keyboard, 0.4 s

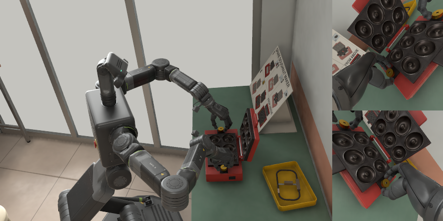R 95 1286 1162, -1 100 -1, 93 1 36, 33, tips 15 23 124, 24 70 125, 7 71 125, -10 41 64, -21 40 58. L 112 1285 1420, 0 100 0, -91 0 41, 33, tips 15 -23 125, 24 -71 126, 6 -71 126, -10 -41 64, -22 -40 57. Base. Camera 1372, -8 62 78, 99 12 0

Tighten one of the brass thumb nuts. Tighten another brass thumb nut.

R> s1 q31 L> q32 ring 0 1 2 little -1 0 1
